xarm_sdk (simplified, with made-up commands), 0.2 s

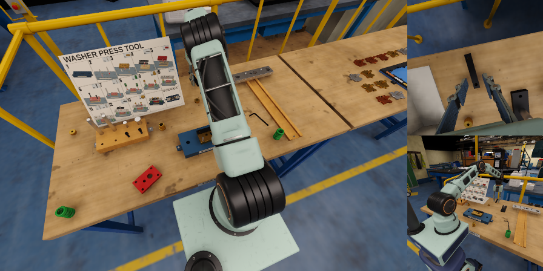R 688 -107 24, 0 0 -100, 7 -100 0, 42. Base. Camera -15 111 625, 50 -18 -85, -34 -94 0
arm.set_servo_cartesian([688.1, -107.0, 23.8, -179.9, -0.1, 4.1])
arm.set_gripper_position(262)
base.move(0.0, 0.0, 0.0)

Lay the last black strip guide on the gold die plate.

arm.set_servo_cartesian([688.1, -107.1, 23.6, -179.9, -0.1, 4.1])
arm.set_gripper_position(53)
